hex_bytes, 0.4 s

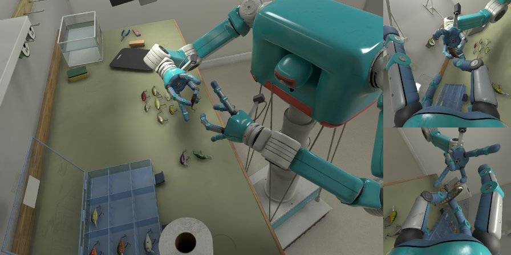R -36 540 642, 53 21 -82, -81 -18 -56, 9, tips 0 -10 123, 75 0 122, 0 12 123, -83 0 119. L 16 520 568, -72 3 69, 69 6 72, 36, tips 0 25 123, 95 0 110, 0 -25 123, -95 0 110. Camera 801, -5 71 70, 100 7 0

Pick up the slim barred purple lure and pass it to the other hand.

88482893B816A5F8BDFFF80080080080080080080080080080080080080983890F793882842B69800800800800800800800800800800800800
